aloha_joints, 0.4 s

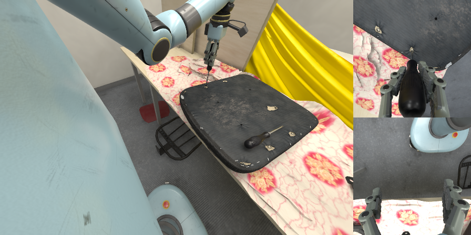R joints -25 0 132 0 -106 0, 217 -242 854, 0 0 -100, 0 100 0, 104. L joints 37 23 70 19 -107 102, 545 427 951, 1 0 -100, -94 -34 -1, 23. Torso joints 544. Camera 113 63 1216, 35 52 -78, 83 -55 0
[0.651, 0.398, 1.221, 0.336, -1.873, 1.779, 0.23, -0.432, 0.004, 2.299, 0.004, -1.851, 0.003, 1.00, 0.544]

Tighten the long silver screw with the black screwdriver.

[0.657, 0.399, 1.205, 0.338, -1.866, 1.436, 0.14, -0.431, 0.003, 2.298, 0.003, -1.852, 0.002, 1.00, 0.544]
